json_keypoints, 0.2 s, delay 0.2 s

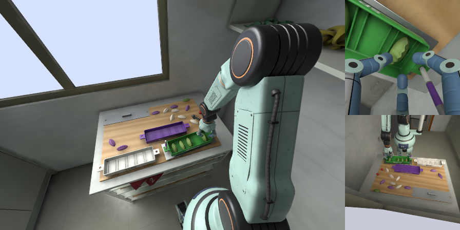R 361 -147 900, 0 -15 -99, 6 -99 15, 36, tips 0 -26 146, 23 12 146, -23 13 146. Base. Camera 44 185 1552, 62 -21 -76, -32 -95 0
{"arm": {"points": [360.3, -128.4, 1018.4, 359.2, -119.1, 895.5, 362.4, -174.4, 904.1], "thumb": [0.0, -25.8, 146.4], "index": [22.8, 12.5, 146.1], "middle": [-22.9, 13.1, 146.3]}, "base": [0.0, 0.0, 0.000]}

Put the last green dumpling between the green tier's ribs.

{"arm": {"points": [361.0, -128.0, 1023.8, 359.7, -118.2, 900.8, 363.1, -174.6, 909.6], "thumb": [0.0, -26.9, 146.3], "index": [23.7, 13.9, 146.2], "middle": [-23.2, 13.1, 146.3]}}
